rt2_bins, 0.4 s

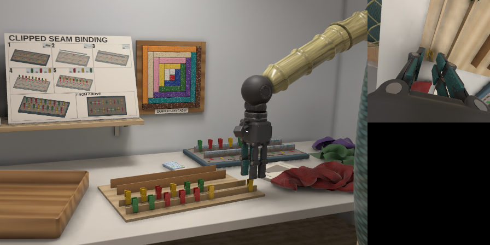R 582 6 853, 0 -1 -100, 100 -2 0, 28. Base. Camera -306 699 1200, 87 -46 -19, -46 -89 2

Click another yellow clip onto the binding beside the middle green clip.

0 128 128 108 128 128 129 191 128 128 128
